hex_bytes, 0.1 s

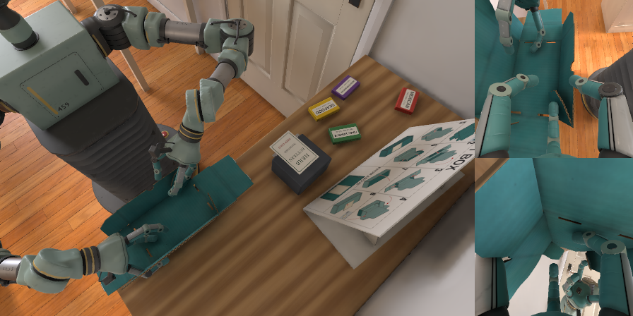R -257 764 124, 74 60 32, -32 -11 94, 71, tips 0 -45 146, 35 20 145, -39 22 147. L -233 731 279, -46 72 -52, -87 -25 42, 56, tips 0 36 146, 31 -18 146, -30 -18 146. Base. Camera 804, -7 90 43, 100 7 0

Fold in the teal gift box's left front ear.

80080080080080080045B8008008008008008008008008008008008008008008009C8800800800800800800800800800800800800
